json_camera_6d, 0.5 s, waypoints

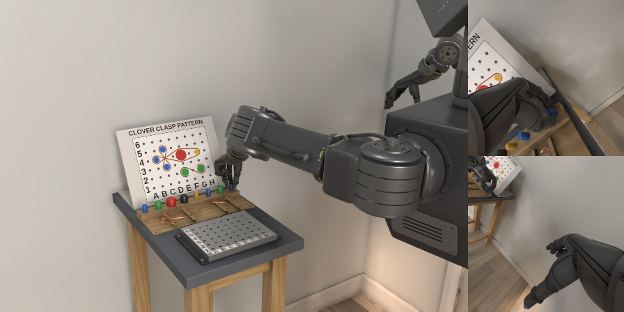R 476 -132 1329, -1 94 35, -67 -26 69, 81, tips 13 -10 103, 18 89 104, 3 90 105, -11 90 102, -24 88 86. L -7 79 1366, -1 94 35, 53 30 -79, 15, tips 13 -25 104, 20 -53 105, 5 -53 105, -8 -34 56, -18 -33 50. Base. Camera 1378, 1 -93 -35
{"right": {"position": [0.476, -0.132, 1.329], "rotation": [-0.742, 0.232, -0.629, -0.670, -0.265, 0.693], "gripper": 0.081, "thumb": [0.013, -0.010, 0.103], "index": [0.018, 0.089, 0.104], "middle": [0.003, 0.090, 0.105], "ring": [-0.011, 0.090, 0.102], "little": [-0.024, 0.088, 0.086]}, "left": {"position": [-0.007, 0.079, 1.366], "rotation": [0.850, -0.180, 0.496, 0.527, 0.303, -0.794], "gripper": 0.015, "thumb": [0.013, -0.025, 0.104], "index": [0.020, -0.053, 0.105], "middle": [0.005, -0.053, 0.105], "ring": [-0.008, -0.034, 0.056], "little": [-0.018, -0.033, 0.050]}, "base": [0.000, 0.000, 0.000]}

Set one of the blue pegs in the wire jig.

{"right": {"position": [0.475, -0.132, 1.329], "rotation": [-0.742, 0.232, -0.629, -0.670, -0.265, 0.693], "gripper": 0.081, "thumb": [0.013, -0.010, 0.103], "index": [0.018, 0.089, 0.104], "middle": [0.003, 0.090, 0.105], "ring": [-0.011, 0.090, 0.102], "little": [-0.024, 0.088, 0.086]}, "left": {"position": [-0.008, 0.082, 1.368], "rotation": [0.846, -0.188, 0.499, 0.533, 0.301, -0.791], "gripper": 0.000, "thumb": [0.013, -0.032, 0.104], "index": [0.020, -0.049, 0.105], "middle": [0.005, -0.047, 0.105], "ring": [-0.008, -0.033, 0.056], "little": [-0.018, -0.033, 0.050]}, "base": [0.000, 0.000, 0.000]}
